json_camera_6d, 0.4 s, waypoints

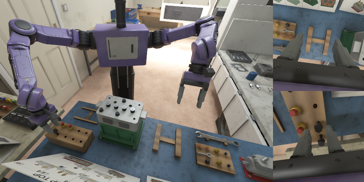R -416 179 624, -3 76 65, -27 62 -74, 34. L 214 47 513, -15 96 24, -96 -20 19, 68. Base. Camera 701, 3 -76 -65
{"right": {"position": [-0.416, 0.179, 0.624], "rotation": [0.963, 0.194, -0.186, -0.267, 0.622, -0.736], "gripper": 0.034}, "left": {"position": [0.214, 0.047, 0.513], "rotation": [-0.225, 0.205, -0.953, -0.963, -0.197, 0.185], "gripper": 0.068}, "base": [0.000, 0.000, 0.000]}

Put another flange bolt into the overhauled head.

{"right": {"position": [-0.417, 0.197, 0.639], "rotation": [0.963, 0.200, -0.180, -0.267, 0.620, -0.738], "gripper": 0.034}, "left": {"position": [0.214, 0.047, 0.513], "rotation": [-0.225, 0.205, -0.953, -0.963, -0.197, 0.185], "gripper": 0.068}, "base": [0.000, 0.000, 0.000]}
